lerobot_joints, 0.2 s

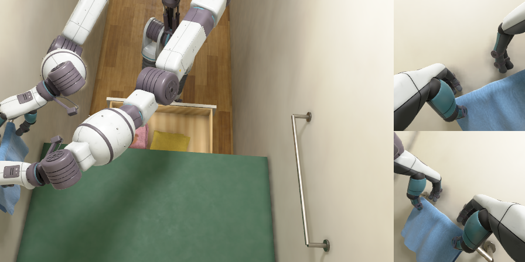R joints 65 6 -34 92 -26 -101 52, 849 -112 1316, 46 -28 -84, 65 -55 53, 44, tips 21 26 153, 30 90 155, 6 90 155. L joints 86 1 -20 32 72 -61 -49, 1000 -49 1313, 26 -47 -84, -50 68 -53, 44, tips 21 -25 153, 30 -90 154, 6 -90 154. Torso joints 569. Base. Camera 1115 528 2385, -45 -11 -88, -43 90 11
{"right_j1.pos": 64.7, "right_j2.pos": 6.3, "right_j3.pos": -33.5, "right_j4.pos": 92.1, "right_j5.pos": -26.4, "right_j6.pos": -101.5, "right_j7.pos": 51.7, "right_grip.pos": 37, "right_thumb_x.pos": 21.2, "right_thumb_y.pos": 25.6, "right_thumb_z.pos": 153.1, "right_index_x.pos": 29.5, "right_index_y.pos": 90.3, "right_index_z.pos": 154.5, "right_middle_x.pos": 5.6, "right_middle_y.pos": 90.0, "right_middle_z.pos": 154.6, "left_j1.pos": 86.1, "left_j2.pos": 0.9, "left_j3.pos": -19.5, "left_j4.pos": 31.6, "left_j5.pos": 72.5, "left_j6.pos": -61.3, "left_j7.pos": -49.1, "left_grip.pos": 37, "left_thumb_x.pos": 21.2, "left_thumb_y.pos": -25.4, "left_thumb_z.pos": 153.3, "left_index_x.pos": 30.1, "left_index_y.pos": -89.9, "left_index_z.pos": 154.4, "left_middle_x.pos": 5.6, "left_middle_y.pos": -90.1, "left_middle_z.pos": 154.3, "t1.pos": 568.6, "forward.pos": 0.0, "left.pos": 0.0, "turn_left.pos": 0.0}

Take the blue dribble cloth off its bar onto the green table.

{"right_j1.pos": 64.1, "right_j2.pos": 6.6, "right_j3.pos": -33.4, "right_j4.pos": 91.8, "right_j5.pos": -26.5, "right_j6.pos": -100.6, "right_j7.pos": 52.2, "right_grip.pos": 37, "right_thumb_x.pos": 21.4, "right_thumb_y.pos": 25.6, "right_thumb_z.pos": 153.1, "right_index_x.pos": 29.5, "right_index_y.pos": 90.4, "right_index_z.pos": 154.5, "right_middle_x.pos": 5.7, "right_middle_y.pos": 90.4, "right_middle_z.pos": 154.5, "left_j1.pos": 86.1, "left_j2.pos": 0.5, "left_j3.pos": -19.4, "left_j4.pos": 30.4, "left_j5.pos": 72.6, "left_j6.pos": -60.7, "left_j7.pos": -50.0, "left_grip.pos": 37, "left_thumb_x.pos": 21.4, "left_thumb_y.pos": -25.4, "left_thumb_z.pos": 153.3, "left_index_x.pos": 30.1, "left_index_y.pos": -90.0, "left_index_z.pos": 154.4, "left_middle_x.pos": 5.6, "left_middle_y.pos": -90.2, "left_middle_z.pos": 154.3, "t1.pos": 568.7, "forward.pos": -0.1, "left.pos": -0.1, "turn_left.pos": 0.0}
